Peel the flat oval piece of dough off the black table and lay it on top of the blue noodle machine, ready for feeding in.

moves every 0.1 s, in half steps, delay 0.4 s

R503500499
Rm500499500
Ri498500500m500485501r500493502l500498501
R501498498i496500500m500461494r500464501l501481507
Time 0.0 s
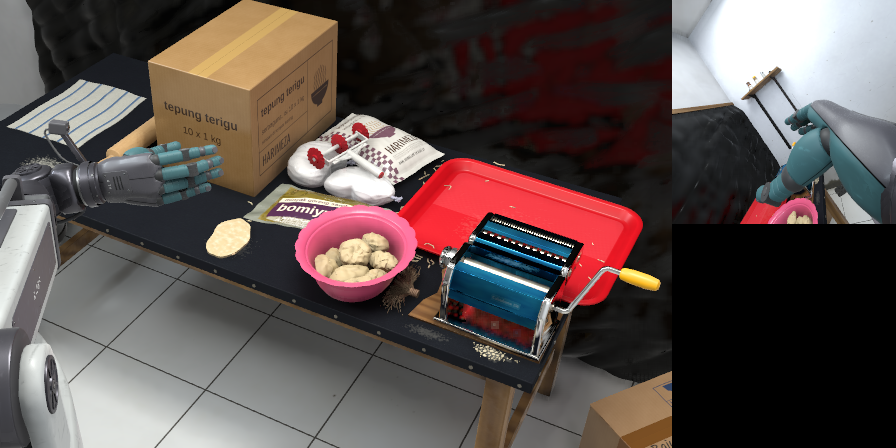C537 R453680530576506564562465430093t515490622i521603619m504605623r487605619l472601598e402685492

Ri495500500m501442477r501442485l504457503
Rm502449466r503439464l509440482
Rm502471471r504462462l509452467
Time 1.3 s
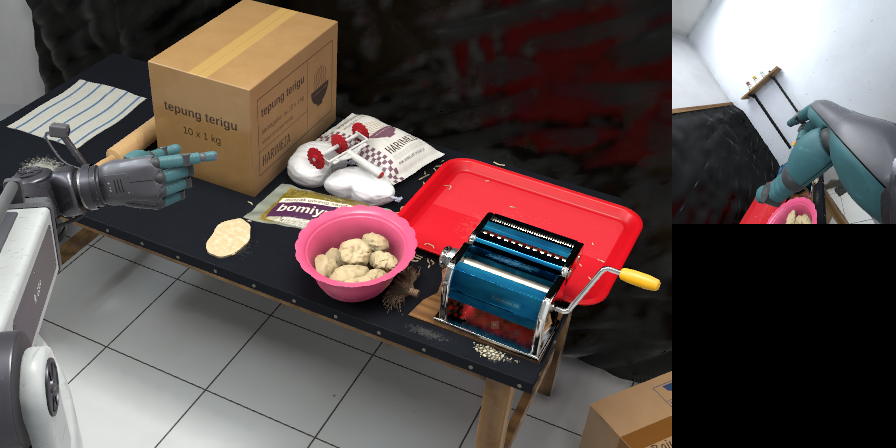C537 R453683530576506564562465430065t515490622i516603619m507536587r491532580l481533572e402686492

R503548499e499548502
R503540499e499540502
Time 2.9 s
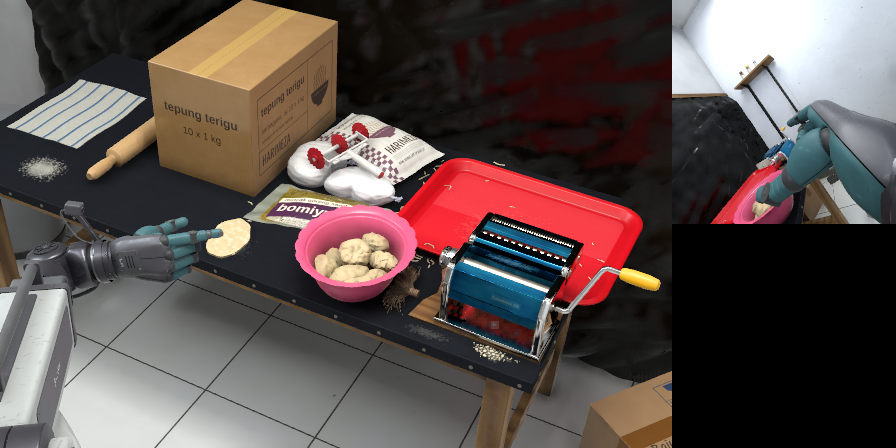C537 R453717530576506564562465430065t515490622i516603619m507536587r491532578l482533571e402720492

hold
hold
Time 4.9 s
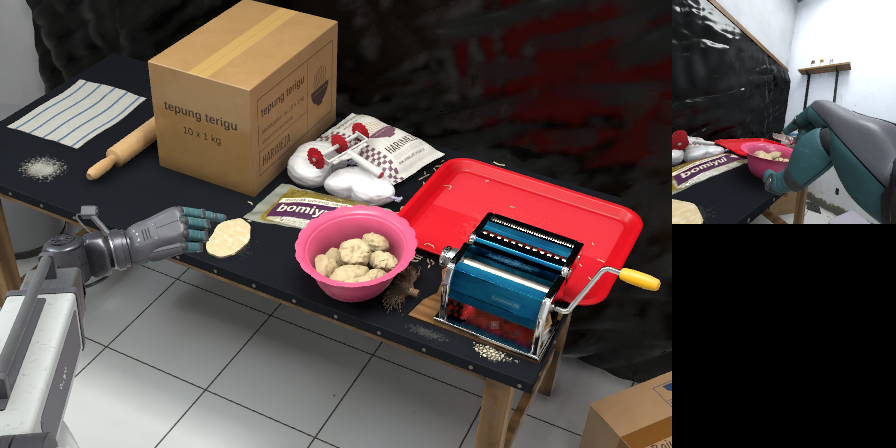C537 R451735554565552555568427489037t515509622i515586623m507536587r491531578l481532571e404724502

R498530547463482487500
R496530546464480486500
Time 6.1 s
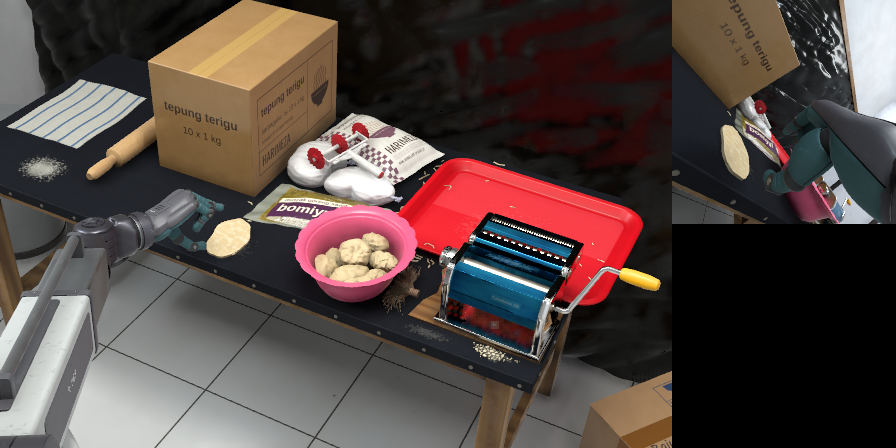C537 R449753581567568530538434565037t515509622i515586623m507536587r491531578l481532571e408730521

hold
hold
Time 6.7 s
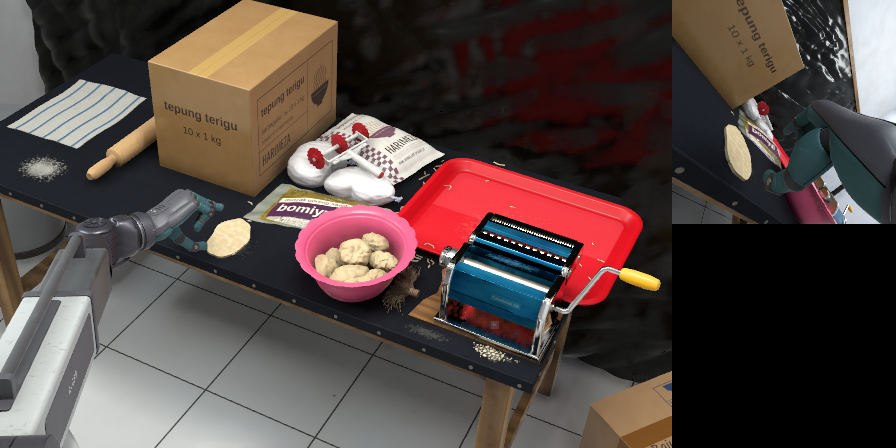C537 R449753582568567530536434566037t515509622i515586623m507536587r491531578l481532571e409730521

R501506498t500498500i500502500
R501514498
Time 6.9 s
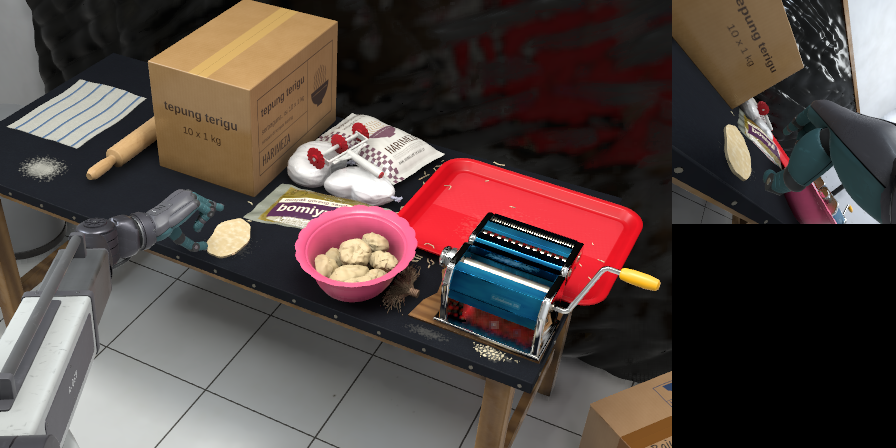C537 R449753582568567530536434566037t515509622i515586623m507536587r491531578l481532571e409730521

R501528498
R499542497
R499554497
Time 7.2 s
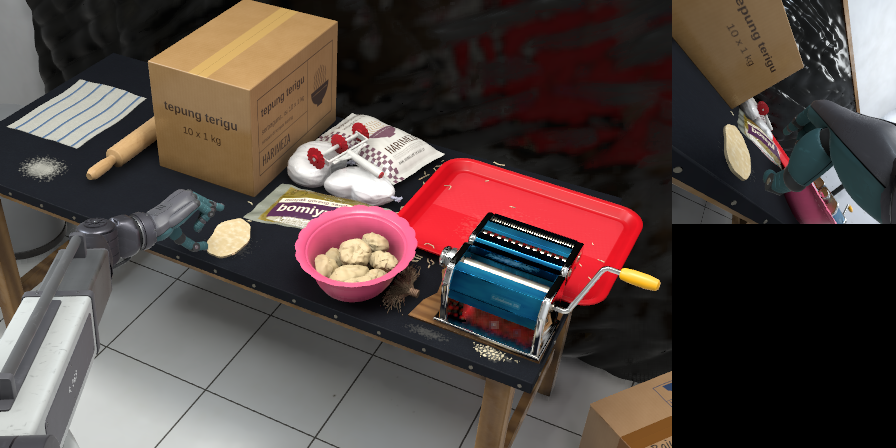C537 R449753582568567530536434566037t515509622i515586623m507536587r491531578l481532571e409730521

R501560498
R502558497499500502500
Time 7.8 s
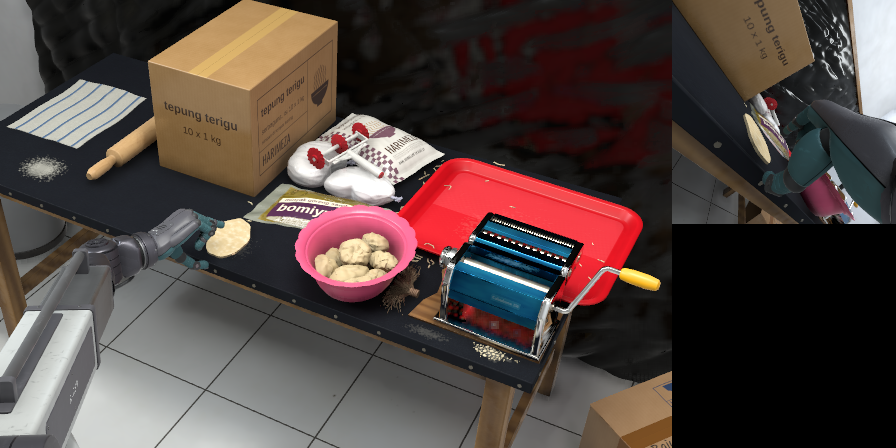C537 R449765581568567530536434566039t515507622i515587623m507536587r491531578l481532571e409740521

hold
R501498498
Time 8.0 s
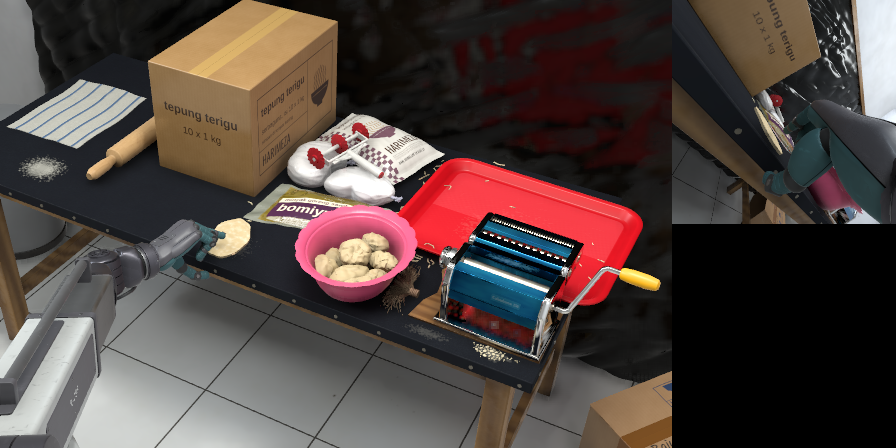C537 R449771581567568530536435567039t515507622i515587623m507536587r491531578l482532571e409744521

hold
Rt500499500i500502500
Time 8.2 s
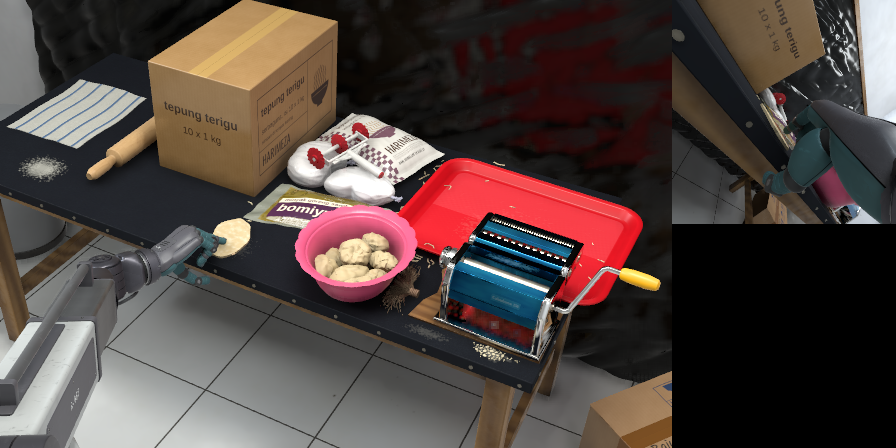C537 R449774581567568530536435567039t515507622i515587623m507536587r491531578l481532571e409747521

R503504499t500498500i500503500
R503508499
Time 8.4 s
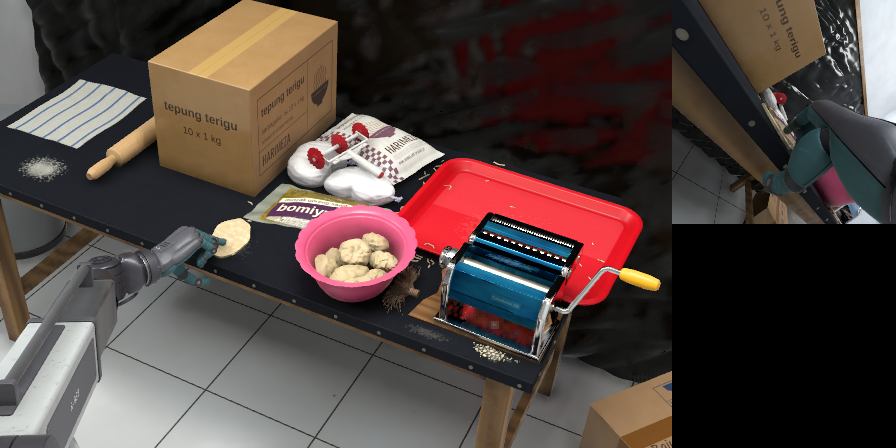C537 R449774581567568530537435567039t515507622i515587623m507536587r491531578l481532571e409747521

R500510500
R500510500
R501512498
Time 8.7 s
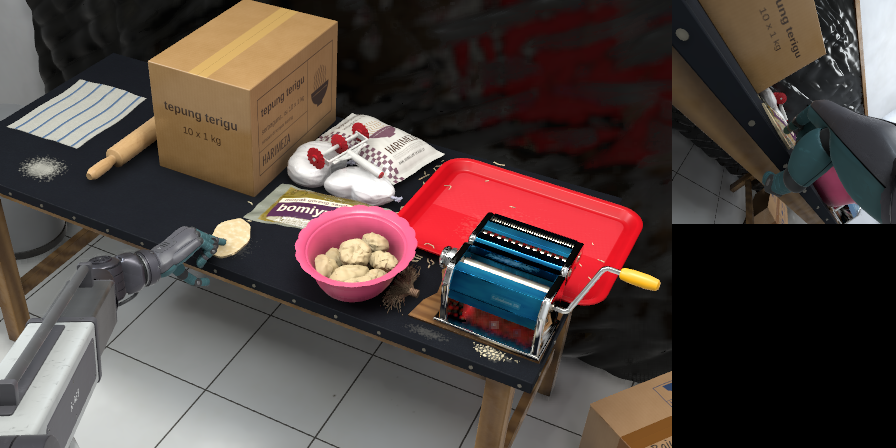C537 R449774581567568530537435567041t515507622i515588622m507536587r491531578l481532571e409747521

R503514499
R503514499
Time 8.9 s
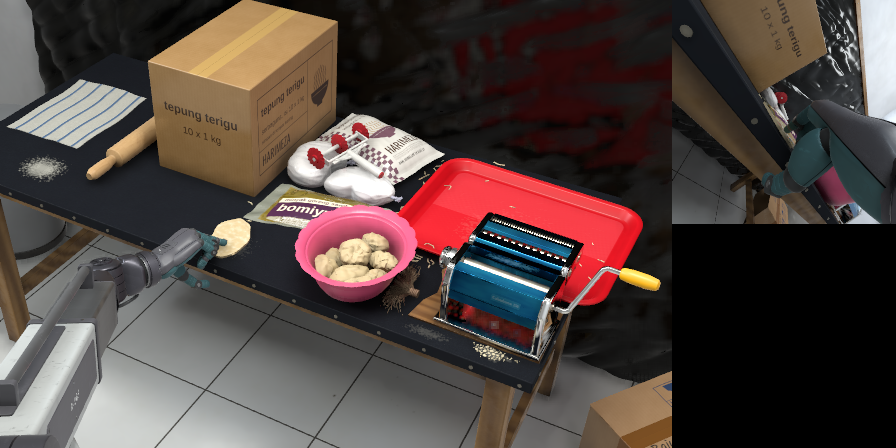C537 R449775581567568530537435567043t515505622i515590622m507536587r491531578l481532571e409748521

R503498499i501496501
hold
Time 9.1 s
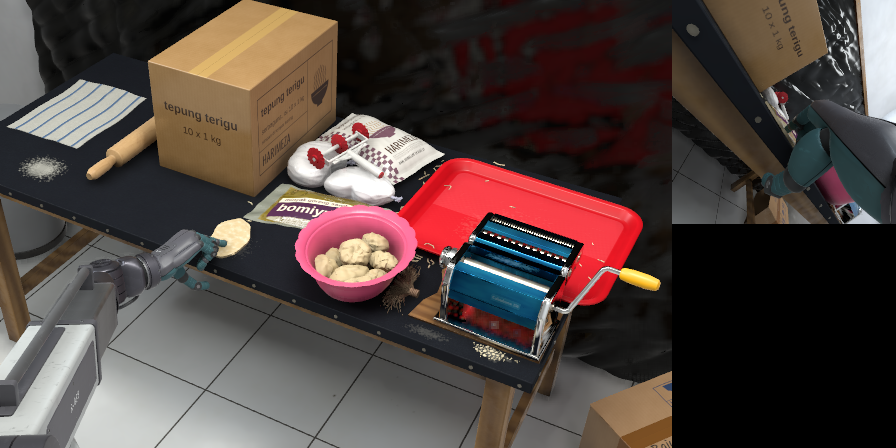C537 R449776581567568530536435567043t515505622i515591622m507536587r491531578l481532571e409749521

Ri502494502
Ri501495501
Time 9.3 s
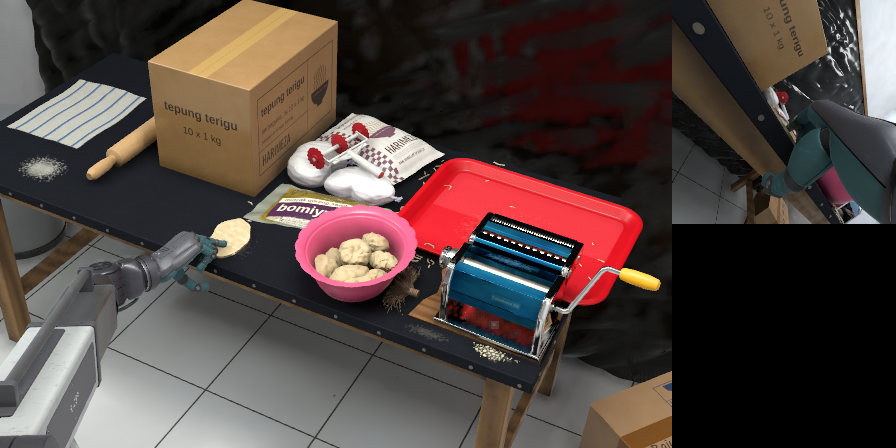C537 R449777581567568530536435566045t515505622i514594621m507536587r491531578l481532571e409750521

Ri501494501
hold
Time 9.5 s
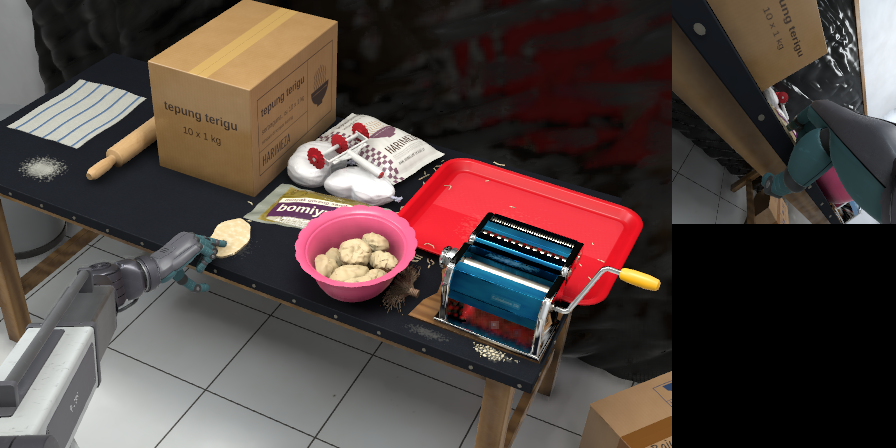C537 R449776581567568530536435566044t515505622i514593621m507536587r491531578l481532571e408750521

Rt500497500i501496501
R503504499
Rt500498500
R501504496
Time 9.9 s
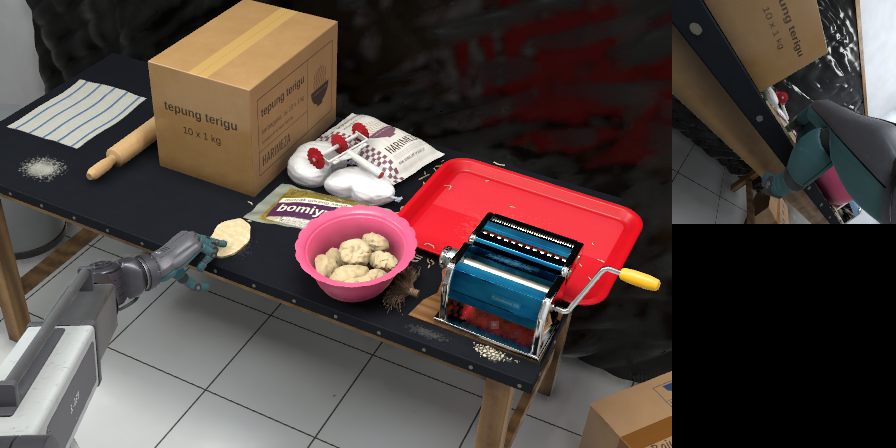C537 R449776581567568530536435567044t515505622i515592622m507536587r491531578l481532571e409749521

R499504490
R496504485
R494502479
R494502477
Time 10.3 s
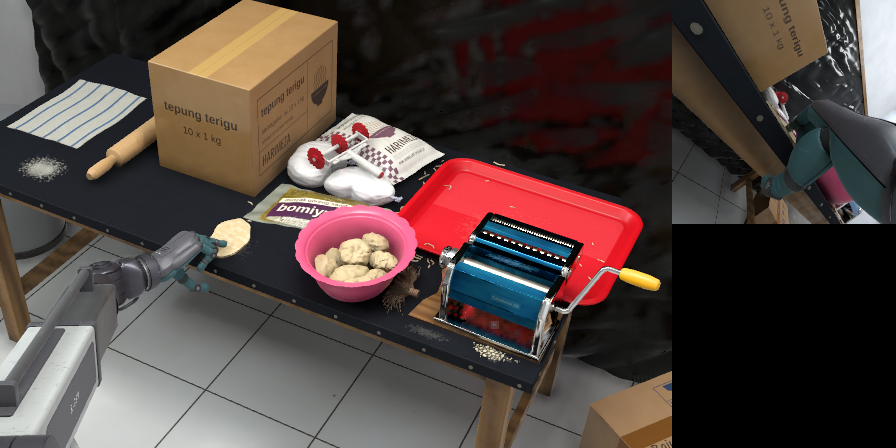C537 R449776581567568530536435567046t515503622i515592622m507536587r491531578l481532571e409749521

R492502476i501492502
R490502475i500491502
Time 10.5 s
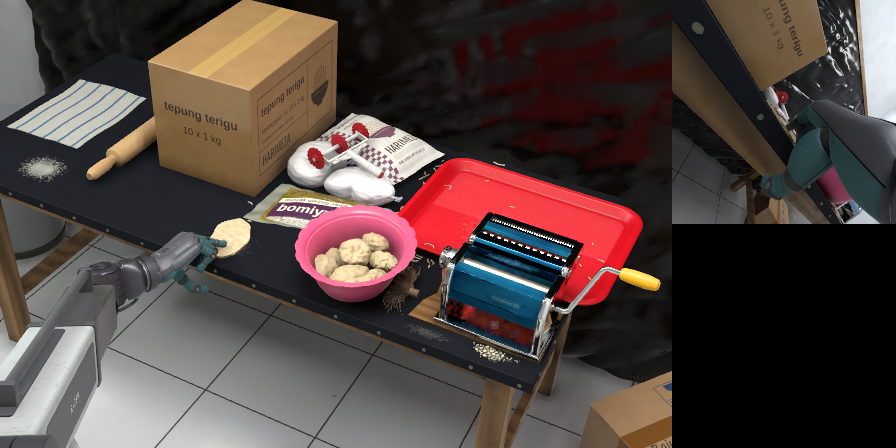C537 R449777580567568530536435567047t515503622i515594621m507536587r491531578l481532571e409749521

R490502475
R492504476i500490502
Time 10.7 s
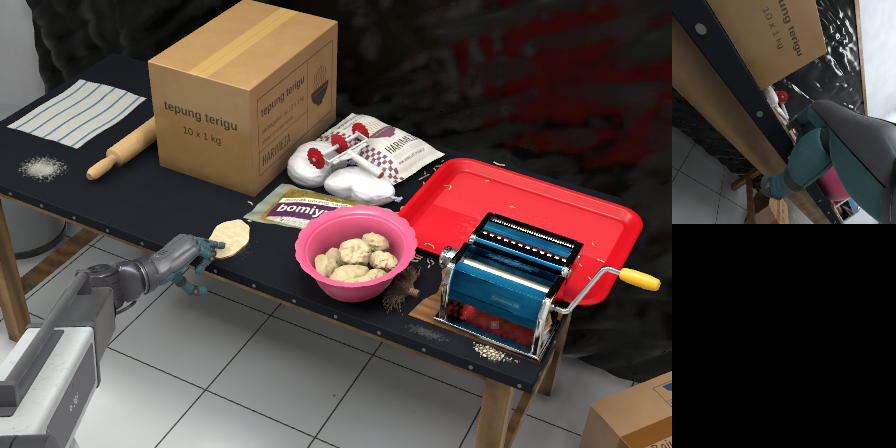C537 R448777579567568530536435567048t515503622i516595621m507536587r491531578l481532571e408749519

R493504478
R494502479i500489502
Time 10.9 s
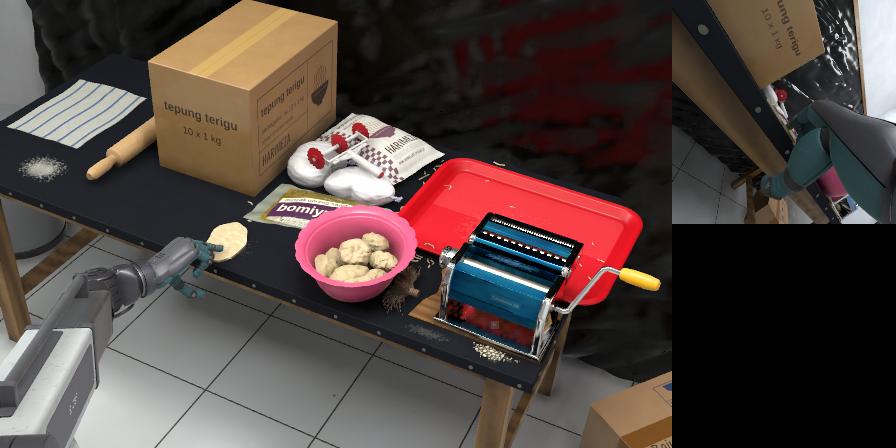C537 R447777576567568530536435567048t515503622i516595621m507536587r491531578l481532571e407749517

R495502482i500488502
Ri500488502
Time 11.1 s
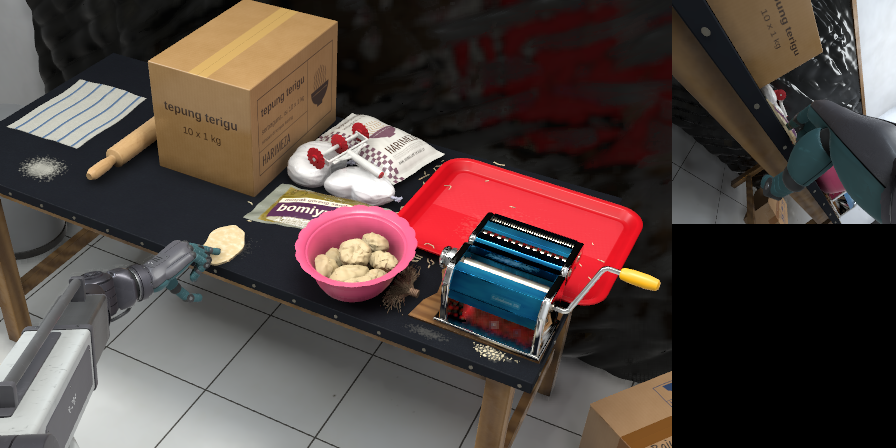C537 R446777574567568530536435567048t515503622i516595621m507536587r491531578l481532571e407749514

Ri500487502
hold
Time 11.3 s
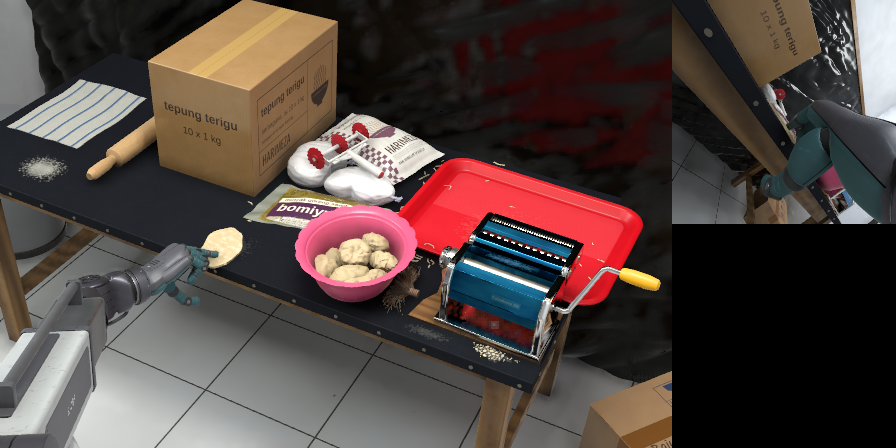C537 R446777572567568530536435567048t515503622i516595621m507536587r491531578l481532571e406749513

Ri501486502
R501498498500500500500i501493502
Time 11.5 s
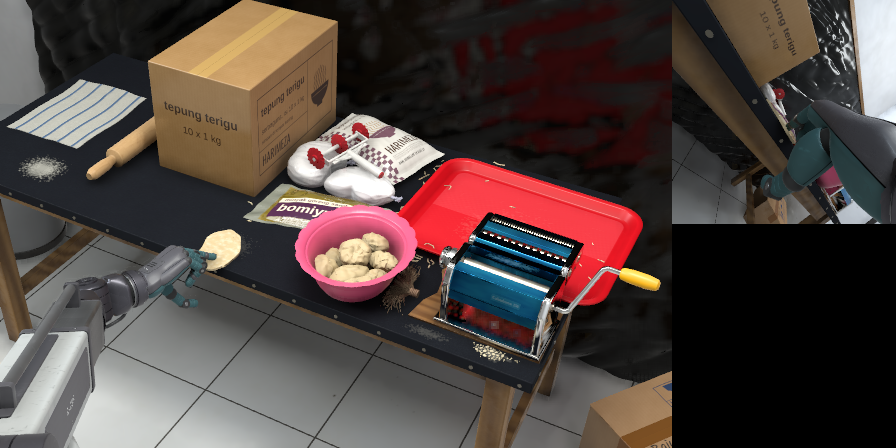C537 R445777570567568530536435567048t515503622i515595621m507536587r491531578l481532571e405749511

Rt500504500i500498501
R503498499t500507500i501500500
R503494499t500510500i500501500
R502490501t500509500
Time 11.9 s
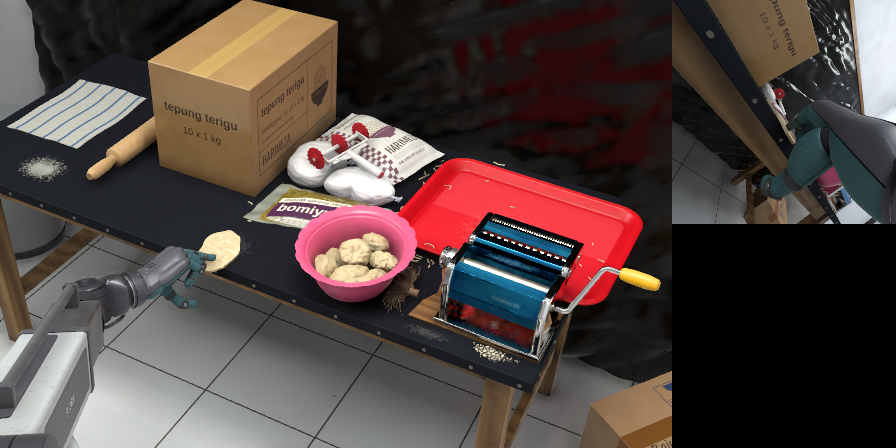C537 R445777570567568530536435567048t515503622i515595621m507536587r491531578l481532571e405749511

R503490502t500507500
R503492502
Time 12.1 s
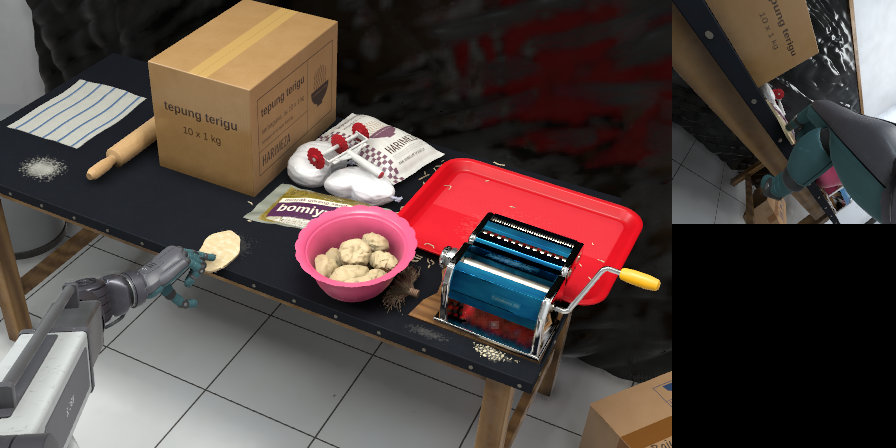C537 R445777570567568530536435567047t515503622i515594621m507536587r491531578l481532571e405749511

R503494502t500503500
R502494501
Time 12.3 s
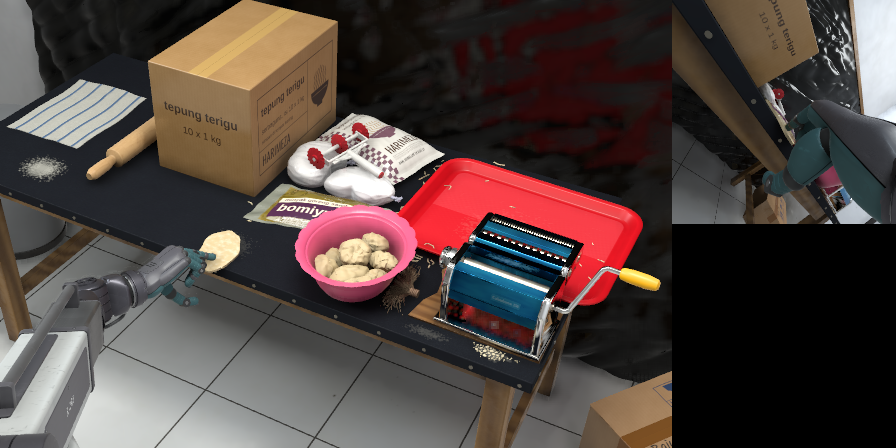C537 R445776570567568530536435567042t515509622i515595621m507536587r491531578l481532571e405749511

R503494502t500502500
R503492502t500502500
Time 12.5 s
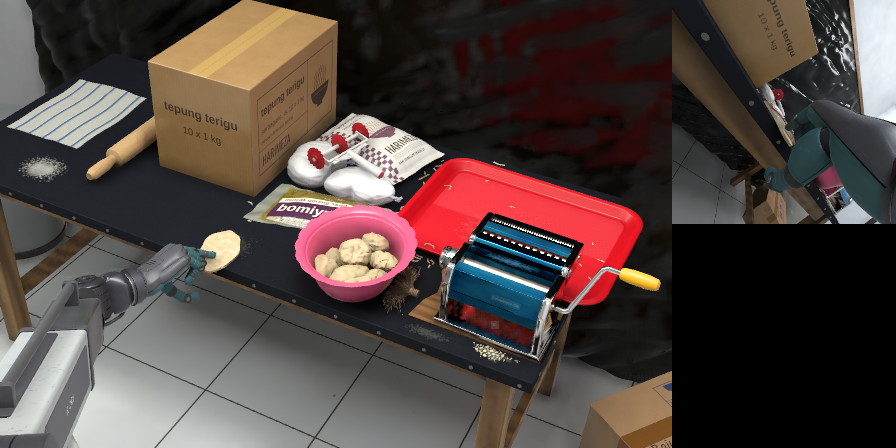C537 R445775570567568530536435567037t515514622i515595621m507536587r491531578l481532571e405748511

R503494502t500502500
R502494501t500502500
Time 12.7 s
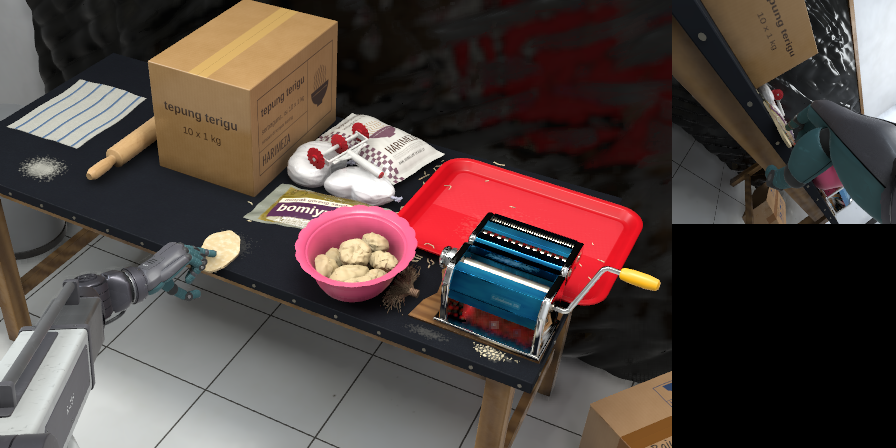C537 R445775571567568530536435567035t515516622i515595621m507536587r491531578l481532571e406747511

R502494504
R504494505t500502500
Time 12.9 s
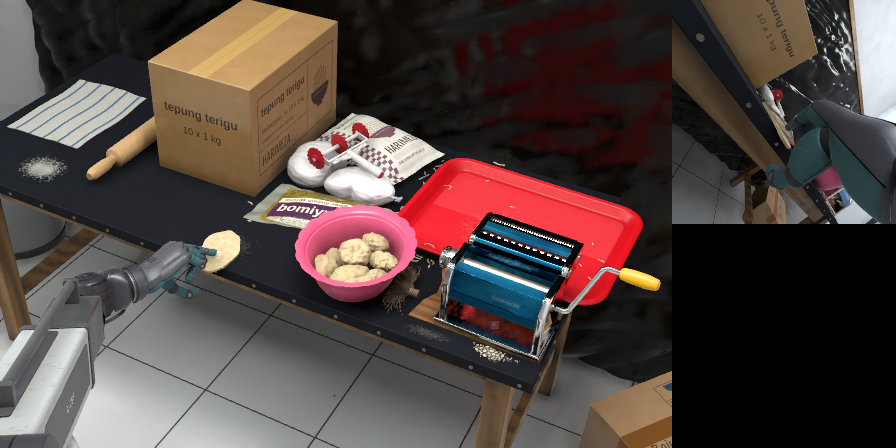C537 R445774571567568530536435567034t515517622i515595621m507536587r491531578l481532571e406747511

R504494505
R503494502
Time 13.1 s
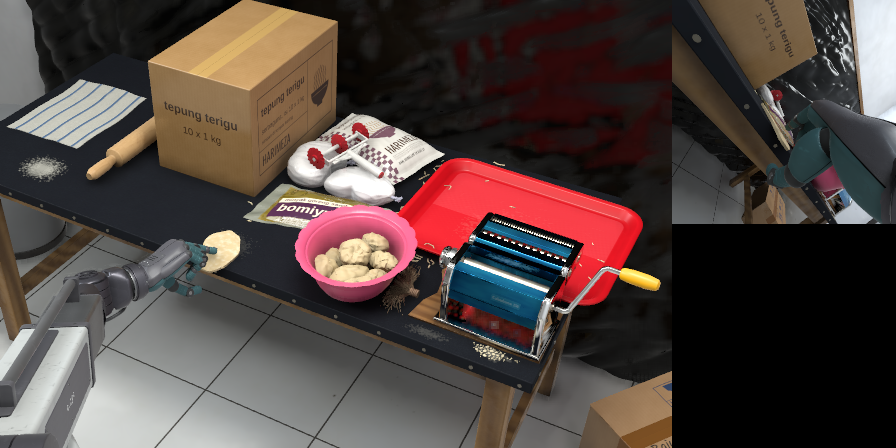C537 R446774571567568530536435567033t515518622i515595621m507536587r491531578l481532571e406746512

R503494502
R504494505t500501500
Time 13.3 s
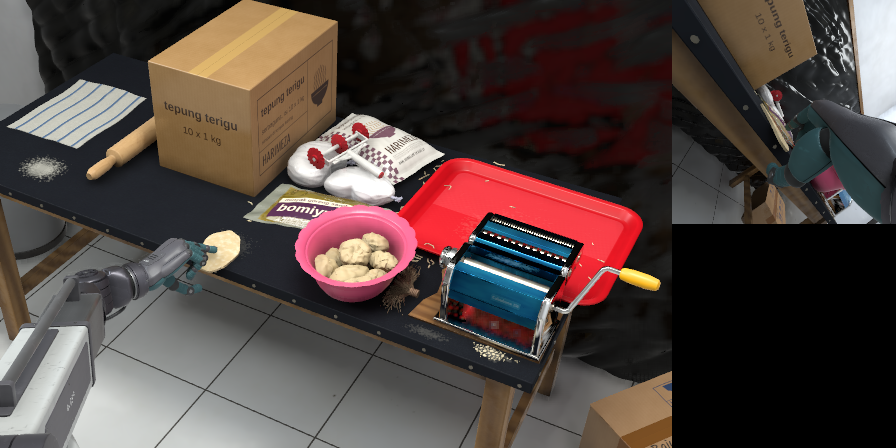C537 R446773572567568530536435567032t515519622i515595621m507536587r491531578l481532571e406746512

R504492505
R504490505t500501500
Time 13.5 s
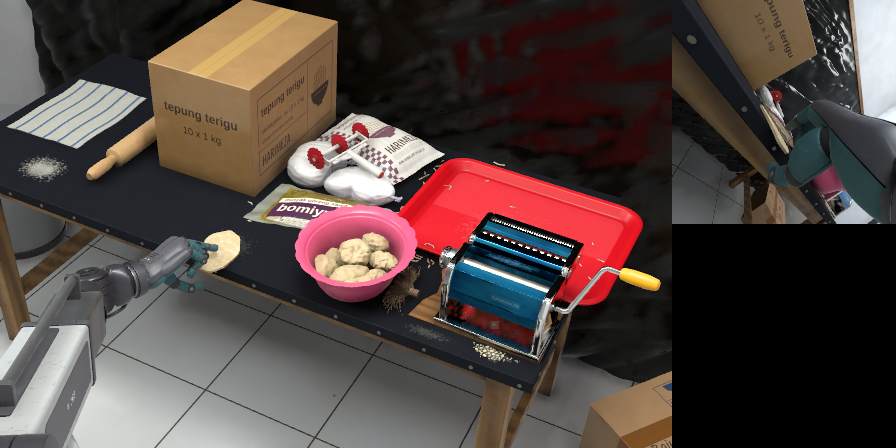C537 R446772572567568530536435567031t515520622i515595621m507536587r491531578l481532571e406745513

R503490502t500496499i500493501m500500499r500500499l501500500
R503492502t500490500i500499500m500501500
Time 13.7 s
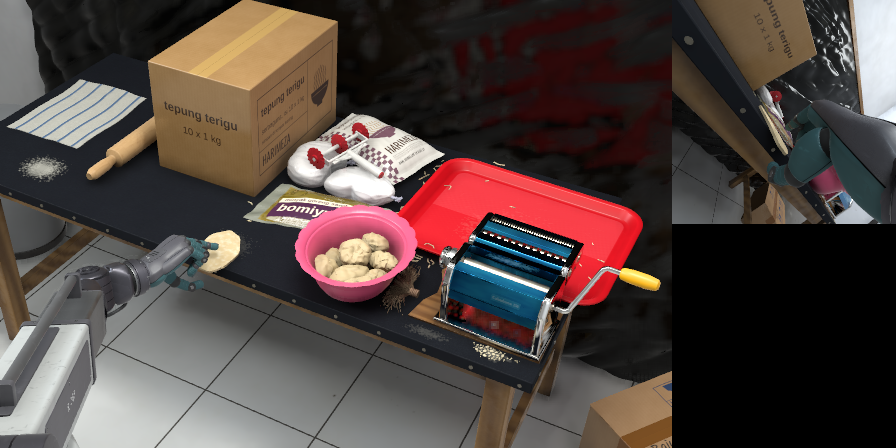C537 R446772573567568530536435567030t515520622i515595621m507536587r491531578l481532571e406745513

Rt500494500i500497501
R502498501t500501500i500496501
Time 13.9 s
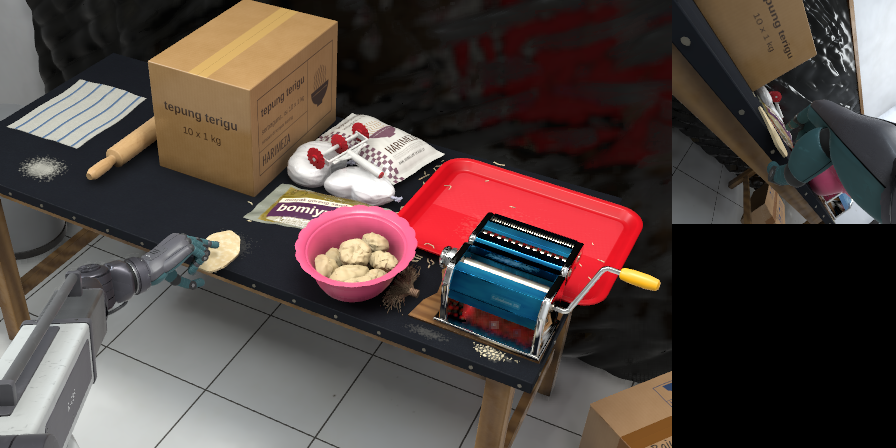C537 R446771573567568530536435567030t515521622i515595621m507536587r491531578l481532571e407745513

Rt500508500i500493501
Rt500508500i500491501
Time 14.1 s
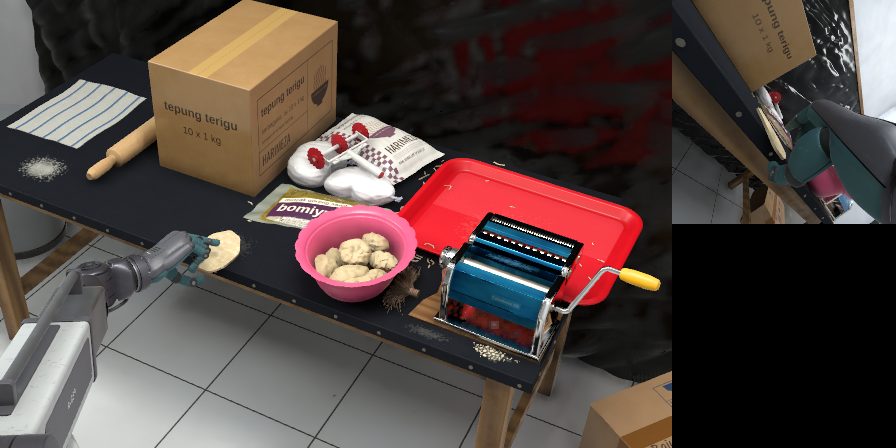C537 R447770574567568530536435567029t515520622i515593621m507536587r491531578l482532571e407744514

Rt500505500i500490501m500499500
Rt500501500i500489500
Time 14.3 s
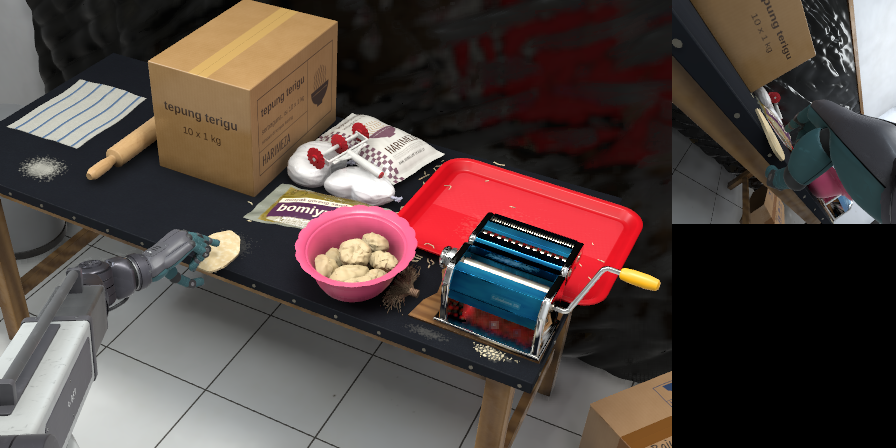C537 R447770574567568530536435567035t515514622i515592622m507537587r491531578l482532570e407743514

Rt500501500i500489500
Rt500498500i500496500
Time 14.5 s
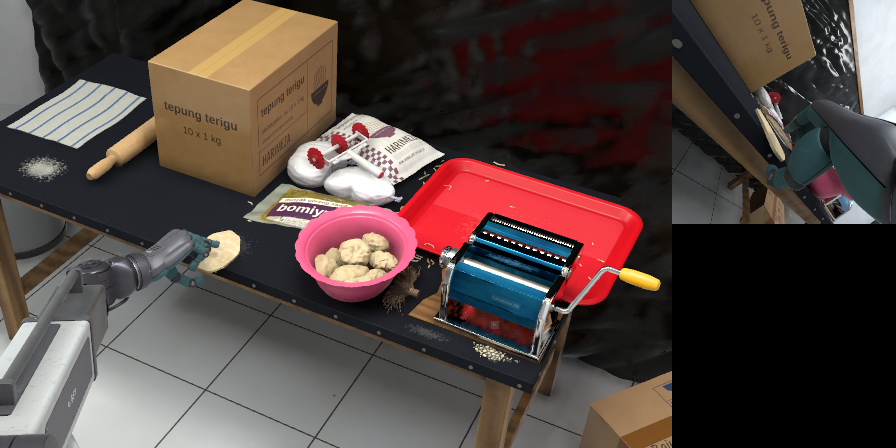C537 R447770574567568530536435567030t515517622i515588622m507537587r491531578l482532570e407743514

Rt500497500
Rt500501500i499498500
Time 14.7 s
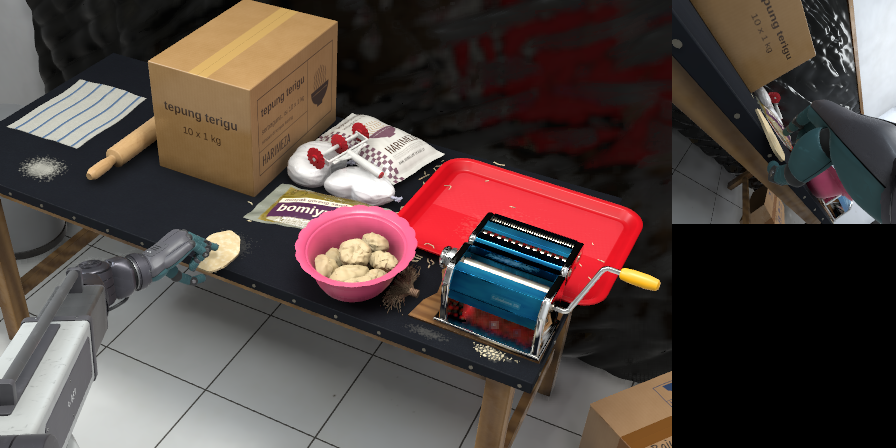C537 R447770574567568530536435567023t515522622i515582623m507537587r491531578l482532570e407743514

Rt500505500i500494500
Ri500491500
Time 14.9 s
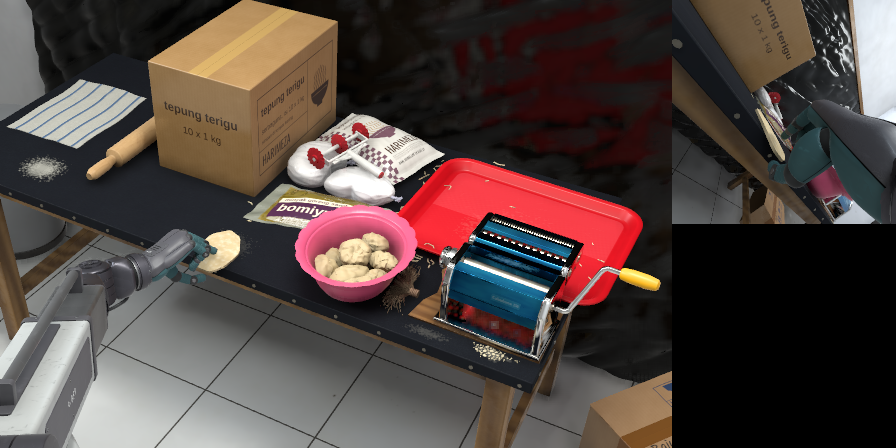C537 R447770574567568530536435567018t515522622i515575623m507536587r491531578l482532570e407743514

Rt500505500i501492499
Rt500505500i500494499
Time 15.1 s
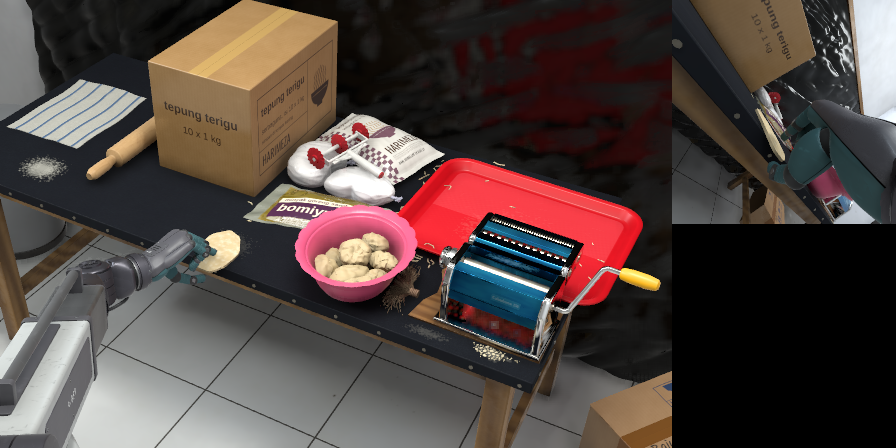C537 R447770574567568530536435567020t515520622i515574623m507536587r491531578l482532570e407743514

Rt500505500i500497500
Rt500505500i500501500
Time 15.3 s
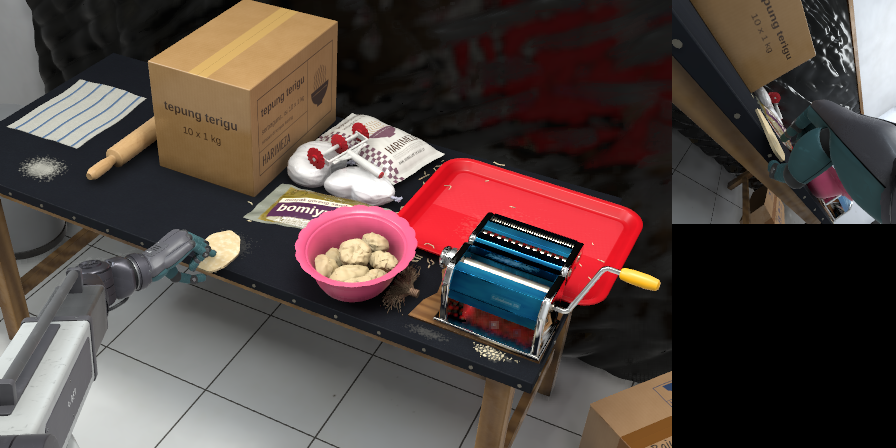C537 R447770574567568530536435567014t515523622i515570623m507536587r491531578l482532570e407743514

Rt500505500i500501500
Rt500506500i500498500
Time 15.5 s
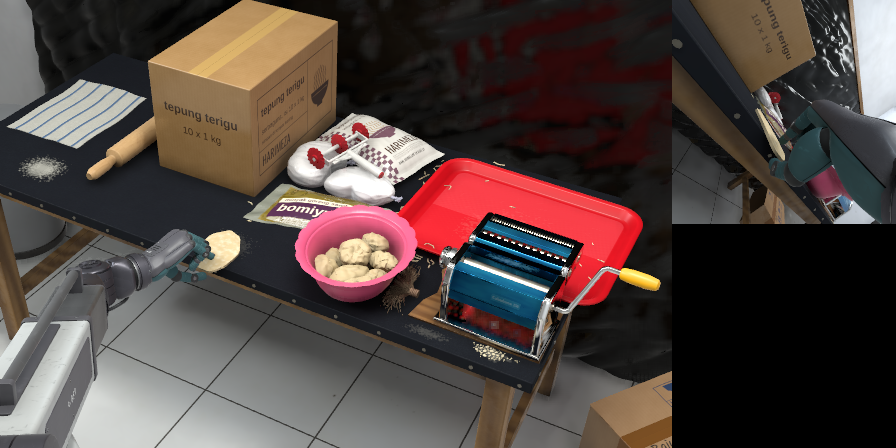C537 R447770574567568530536435567009t515526622i516564622m507536587r491531578l482532570e407743514

Rt500506500
Rt500505500i500500501
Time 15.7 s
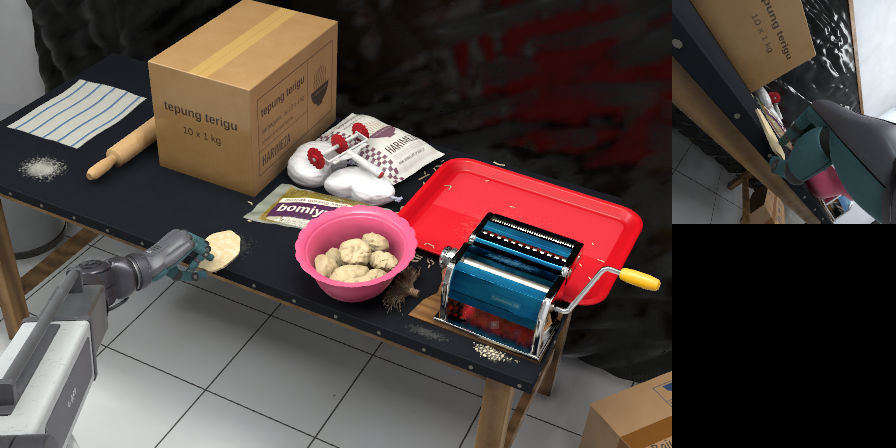C537 R447770574567568530536435567005t515529622i516563622m507536587r491531578l482532570e407743514

Rt500505500i500498500
Rt500505499i501496499
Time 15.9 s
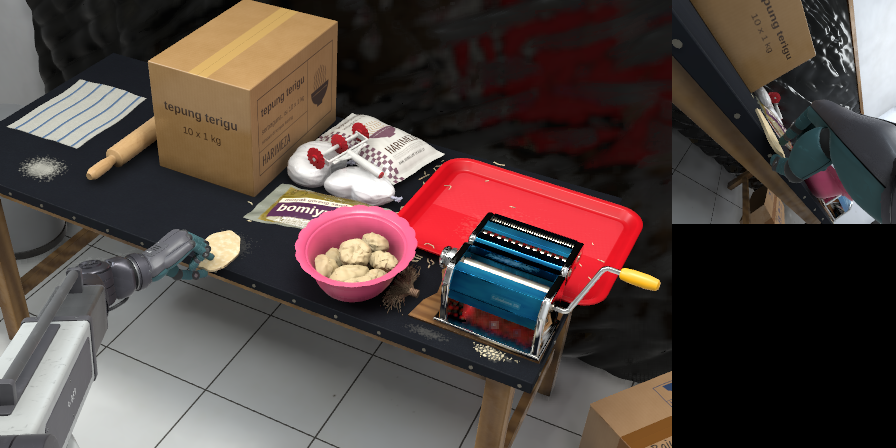C537 R447770574567568530536435567003t515532622i516563622m507536587r491531578l482532570e407743514

Rt500505499
Rt500505499i501497499
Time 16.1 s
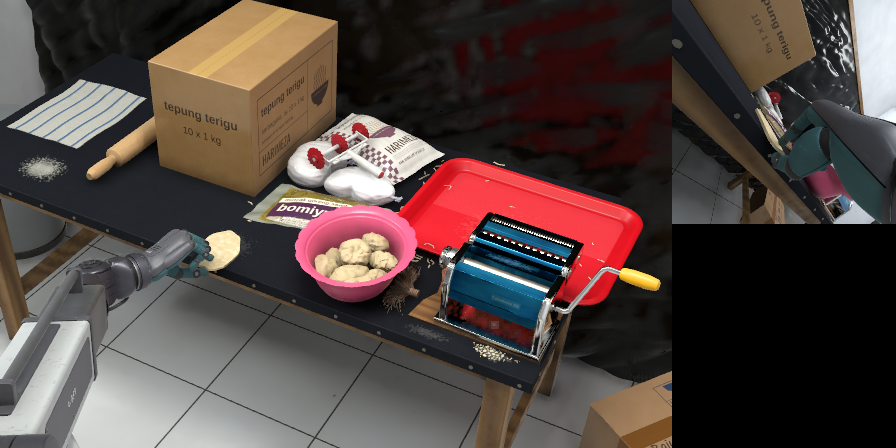C537 R447770574567568530536435567000t515536622i516562622m507536587r491531578l482532570e407743514

Ri499505501
Rt500505500
